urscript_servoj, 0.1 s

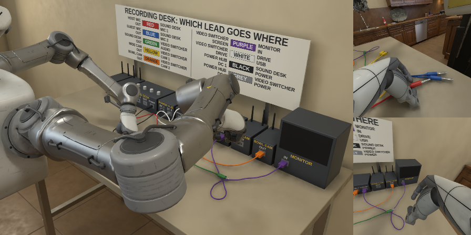R joints 124 119 -120 122 -105 55 -99, 500 -444 1092, 27 33 -91, 77 -64 0, 10, tips 17 32 122, 18 69 124, 7 47 80, -11 43 71. L joints 87 39 -115 85 -24 55 102, 477 33 863, -41 13 -90, 31 95 -1, 10, tips 17 -32 122, 18 -69 123, 7 -47 80, -11 -44 71. Torso joints 700. Base. Camera -240 -939 1609, 65 60 -45, 68 -73 0
servoj([2.1717, 2.0745, -2.0885, 2.1343, -1.8390, 0.9652, -1.7344]) # right
rq_move(230) # right
set_thumb([0.017, 0.032, 0.122]) # right
set_index([0.018, 0.069, 0.124]) # right
set_middle([0.007, 0.047, 0.080]) # right
set_ring([-0.011, 0.043, 0.071]) # right
servoj([1.5226, 0.6865, -2.0015, 1.4862, -0.4262, 0.9624, 1.7860]) # left
rq_move(231) # left
set_thumb([0.017, -0.032, 0.122]) # left
set_index([0.018, -0.069, 0.123]) # left
set_middle([0.007, -0.047, 0.080]) # left
set_ring([-0.011, -0.044, 0.071]) # left
set_torso([0.700])
set_base([0.000, 0.000, 0.0000])

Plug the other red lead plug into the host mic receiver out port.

servoj([2.1714, 2.0721, -2.0893, 2.1326, -1.8387, 0.9643, -1.7338]) # right
rq_move(231) # right
set_ring([-0.011, 0.043, 0.072]) # right
servoj([1.5182, 0.6851, -2.0030, 1.4836, -0.4277, 0.9608, 1.7837]) # left
rq_move(228) # left
set_middle([0.007, -0.047, 0.079]) # left
set_base([0.000, 0.000, -0.0001])
